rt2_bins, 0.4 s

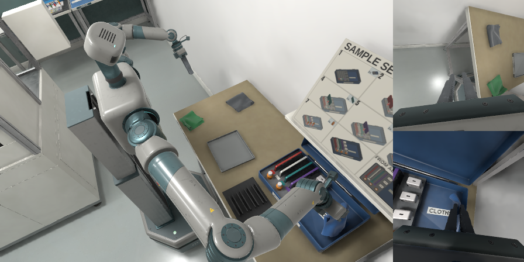R 603 -666 120, 52 -24 -82, 5 -95 31, 8. L 461 469 117, 14 -42 -90, 0 -90 43, 23. Base. Camera 135 -803 1078, 12 63 -77, 90 -40 -18

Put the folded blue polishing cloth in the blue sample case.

0 127 147 115 128 128 128 246 128 128 128 128 128 128 209 128 128 128
